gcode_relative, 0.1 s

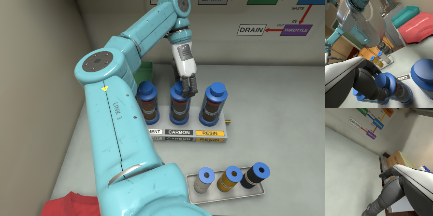R 461 -105 258, 0 0 -100, 100 0 0, 96, tips 15 -12 123, 21 106 124, 4 106 125. L 436 426 217, 0 -1 -100, 58 81 0, 41, tips 15 -19 125, 21 -75 126, 4 -75 125. Base. Camera 71 256 671, 48 32 -82, 53 -85 -2

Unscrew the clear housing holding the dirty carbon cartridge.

T2 G91 G1 X0.3 Y-0.4 Z0.2 A-0.1 B0.2 C-0.6 S27.8
T2 M100 (thumb) 1.1 -10.7 -1.9
T2 M100 (index) -1.0 7.2 -1.0
T2 M100 (middle) -1.0 4.1 -1.0
